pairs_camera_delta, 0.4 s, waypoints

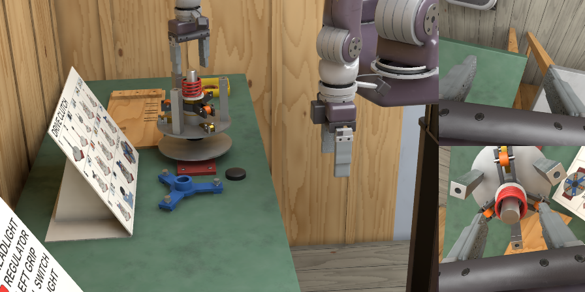R -74 -208 1882, 3 90 43, -83 26 -50, 72. L 218 23 1376, 3 91 42, 9 42 -91, 94. Base. Camera 856, -3 -91 -42

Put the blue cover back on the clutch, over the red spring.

R: position x=-11 y=+16 z=-81 rotation rx=-1.0 ry=-25.2 rz=-12.1 grip=-10 | L: position x=-1 y=+0 z=-1 rotation rx=+0.0 ry=+0.0 rz=+0.1 | base forward=-1 left=+1 turn_left=+0.0
